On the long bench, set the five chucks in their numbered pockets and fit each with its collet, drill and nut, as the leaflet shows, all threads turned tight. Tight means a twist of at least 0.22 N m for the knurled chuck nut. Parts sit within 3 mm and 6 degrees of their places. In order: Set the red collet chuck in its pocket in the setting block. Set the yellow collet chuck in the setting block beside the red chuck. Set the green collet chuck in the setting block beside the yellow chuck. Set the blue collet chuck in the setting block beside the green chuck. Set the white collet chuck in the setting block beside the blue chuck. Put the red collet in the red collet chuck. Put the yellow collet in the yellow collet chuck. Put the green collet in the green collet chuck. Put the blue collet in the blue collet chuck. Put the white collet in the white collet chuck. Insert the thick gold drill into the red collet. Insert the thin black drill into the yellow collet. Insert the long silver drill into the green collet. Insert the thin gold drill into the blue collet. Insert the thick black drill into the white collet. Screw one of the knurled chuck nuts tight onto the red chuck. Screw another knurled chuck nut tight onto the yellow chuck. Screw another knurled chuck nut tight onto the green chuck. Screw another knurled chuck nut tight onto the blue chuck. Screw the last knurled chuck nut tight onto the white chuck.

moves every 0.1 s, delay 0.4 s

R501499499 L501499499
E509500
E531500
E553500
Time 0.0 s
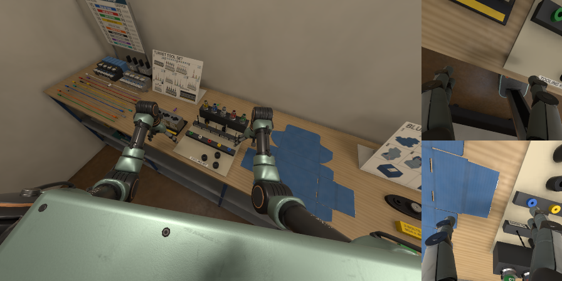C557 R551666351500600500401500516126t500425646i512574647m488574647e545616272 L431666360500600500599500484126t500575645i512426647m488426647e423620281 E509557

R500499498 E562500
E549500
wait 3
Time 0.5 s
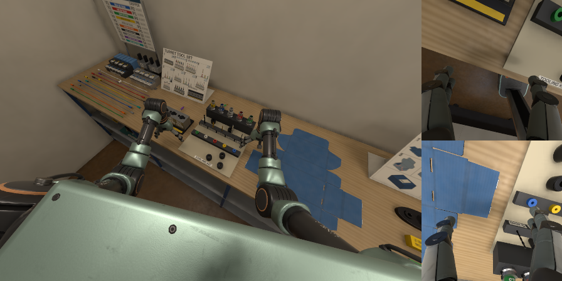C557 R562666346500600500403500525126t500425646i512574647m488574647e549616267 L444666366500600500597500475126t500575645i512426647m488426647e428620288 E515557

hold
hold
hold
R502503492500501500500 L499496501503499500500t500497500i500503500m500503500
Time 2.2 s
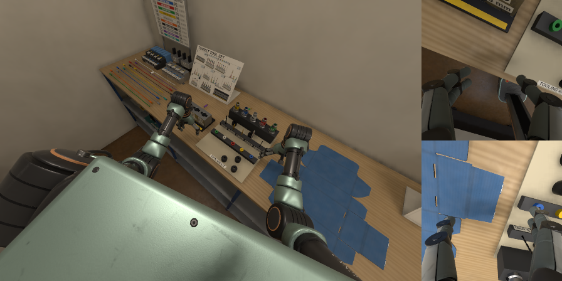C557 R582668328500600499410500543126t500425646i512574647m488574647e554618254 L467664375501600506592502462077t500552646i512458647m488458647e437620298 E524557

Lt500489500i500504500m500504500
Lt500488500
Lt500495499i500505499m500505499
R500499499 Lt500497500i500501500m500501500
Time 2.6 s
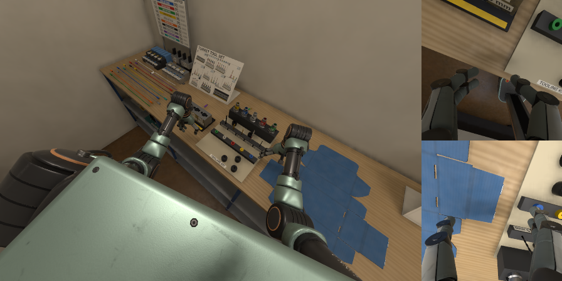C557 R582668329500600500410500543126t500425646i512574647m488574647e554618254 L467664375501600506592502462053t500541646i512471647m488471647e437620299 E524557

R502499498 L500498500501500500500t500497500
R506498493 L499496502503499500500
R513496485 L498493504506496500500i500499500m500499500
R522494474 L497488507510493499500
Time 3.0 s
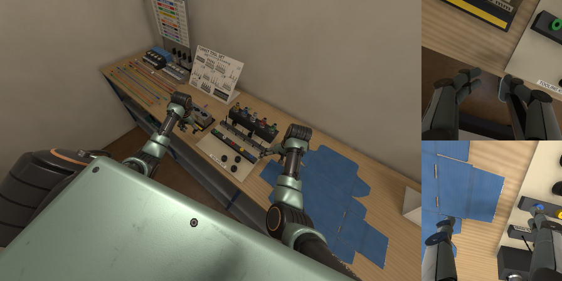C557 R582668329500600500410500543126t500425646i512574647m488574647e554618254 L467664375501600506592502462038t500530646i512475647m488475647e437620299 E524557

R529493466501499500500 L496485510513492499500
R532493460 L495484512516491499500
R529494457 L496483513516490498500
R519497454 L496483513516490498500
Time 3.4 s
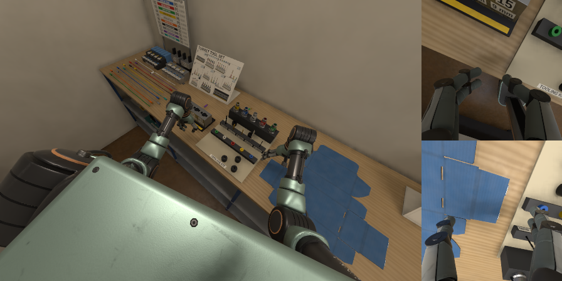C557 R586667325500600500410500543126t500425646i512574647m488574647e556619252 L466663376500599512594504466036t500527646i512474647m488474647e436620297 E524557

R509501450 L495483515516490498500
R499504448 L494485514516490499500
R494506447 L494484514517490499500
R491507449500500500500 L495484513516491498500
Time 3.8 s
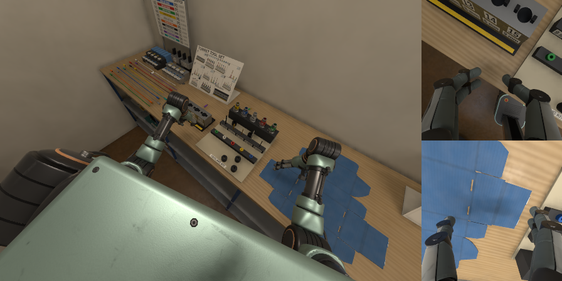C557 R598665309500600501409500542126t500425646i512574647m488574647e564625240 L464656383500594533598507480036t500527646i512474647m488474647e432622295 E524557

R490507450 L496484513516490498500
R487507449 L495484514516490499500
R483507451 L496485514516490499500
R477506455 L496485514516491499500
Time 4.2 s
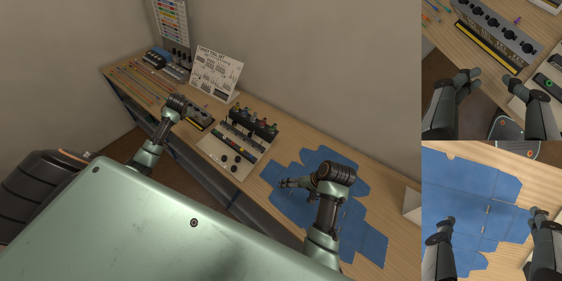C557 R597667287501600501409500542126t500425646i512574647m488574647e568629218 L462649390495584554600508496036t500527646i512474647m488474647e430623291 E524557

R473505458 L496487512514491499500
R470506459 L495489511512492499500
R473505464 L496491508509494499500
R478504470 L498493505507497499500
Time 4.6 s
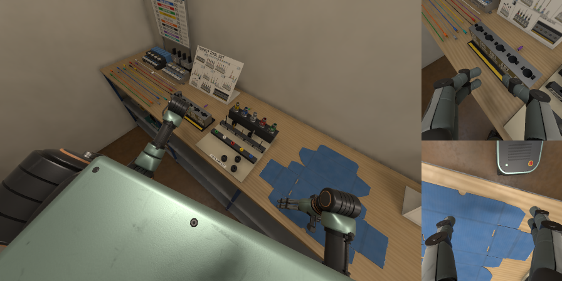C557 R591670267501600501409500542126t500425646i512574647m488574647e567628195 L460643397488570570599505512036t500527646i512474647m488474647e431624288 E524557

R483503477 L499495503504498500500
R489502485
R493501491
hold
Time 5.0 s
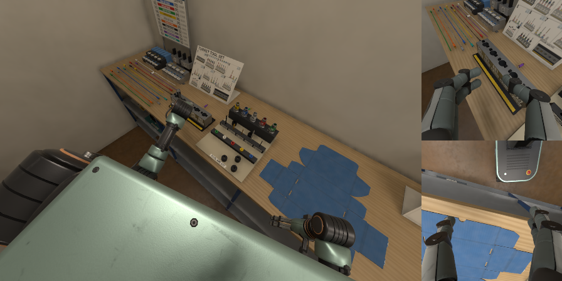C557 R580672251501600501409500542126t500425646i512574647m488574647e557622177 L458638402482559579597501522036t500527646i512474647m488474647e435625287 E524557

hold
hold
hold
hold
